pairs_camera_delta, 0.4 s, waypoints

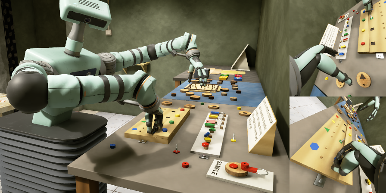R 32 122 818, -1 97 23, 55 -19 81, 0, tips 15 29 88, 17 43 89, 6 38 53. L 230 -64 1103, -1 97 23, -40 -21 89, 81, tips 13 10 103, 18 -89 104, 3 -90 105. Base. Camera 1118, 1 -97 -23

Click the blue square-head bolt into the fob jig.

R: position x=+0 y=-2 z=-2 rotation rx=-0.2 ry=-0.1 rz=+0.1 thumb thumb_x=+0 thumb_y=+6 thumb_z=+0 index index_x=+0 index_y=-4 index_z=+0 middle middle_x=+0 middle_y=+0 middle_z=+0 | L: position x=+1 y=+0 z=-1 | base forward=+0 left=+0 turn_left=+0.0
